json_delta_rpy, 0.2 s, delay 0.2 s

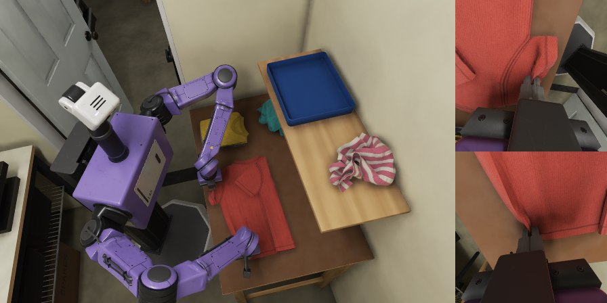R 487 -147 15, -1 0 -100, 91 42 -1, 5. L 286 110 16, -1 0 -100, -91 -42 1, 4. Base. Camera 576 -401 1223, -19 49 -85, 97 22 -8

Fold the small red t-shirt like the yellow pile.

{"right": {"position": {"x": 1.6, "y": 0.9, "z": 4.6}, "rotation": {"roll": -0.8, "pitch": 2.3, "yaw": 0.1}, "grip": 0.07}, "left": {"position": {"x": 6.1, "y": 2.2, "z": 16.1}, "rotation": {"roll": -0.9, "pitch": 2.3, "yaw": 0.0}, "grip": 0.00}}
